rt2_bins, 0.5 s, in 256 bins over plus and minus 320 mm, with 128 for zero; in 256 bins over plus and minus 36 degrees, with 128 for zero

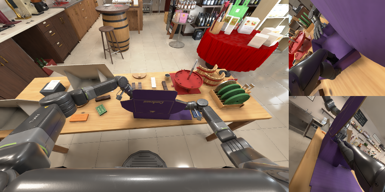R 434 -191 817, 4 58 -81, 21 79 57, 29, tips 56 104 74, 27 143 97, 4 153 102, -18 145 97, -40 122 85. L 471 67 856, 2 11 -99, 13 99 12, 3, tips 17 -36 123, 24 -55 124, 6 -54 123, -10 -43 56, -22 -42 51. Base. Head 0 52. Camera 64 -1 1464, 62 0 -78, 0 -100 0

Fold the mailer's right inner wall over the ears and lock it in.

0 128 128 128 128 128 128 171 128 128 128 128 128 128 128 128 128 128 128 128 128 128 128 128 128 122 128 128 128 254 127 128 128 128 127 128 128 127 129 128 128 128 128 128 128 128 128 128 128 128
